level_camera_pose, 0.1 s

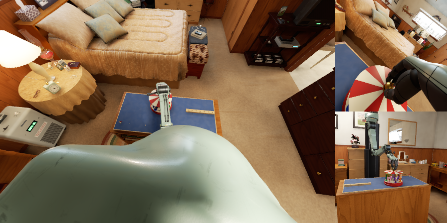R -61 775 593, -1 100 6, -9 -6 99, 18, tips 19 34 149, 31 71 150, 8 71 150, -13 52 68. Base. Head 21 62. Camera 1726, 0 88 48, 100 0 0
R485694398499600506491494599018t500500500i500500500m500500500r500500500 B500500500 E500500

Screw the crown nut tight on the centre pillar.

R485694399501600506518494598003t502515496i499492498m500494497r500499500 E499500
